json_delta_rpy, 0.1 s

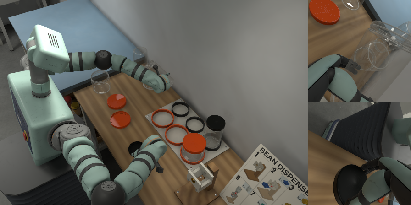R 332 -316 130, 52 17 -83, -72 61 -33, 77, tips 12 -6 105, 18 84 105, 3 84 105. L 651 46 131, 85 45 -29, 48 -43 76, 74, tips 11 5 104, 17 -84 106, 3 -79 106. Base. Camera 7 -872 1173, 37 57 -74, 84 -54 0

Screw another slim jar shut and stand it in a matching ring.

{"right": {"position": {"x": 8.9, "y": 14.2, "z": 19.9}, "rotation": {"roll": -0.8, "pitch": -4.4, "yaw": 6.3}, "grip": 0.78}, "left": {"position": {"x": -6.2, "y": 5.1, "z": 8.5}, "rotation": {"roll": -4.5, "pitch": -1.4, "yaw": 6.0}, "grip": 0.73}}
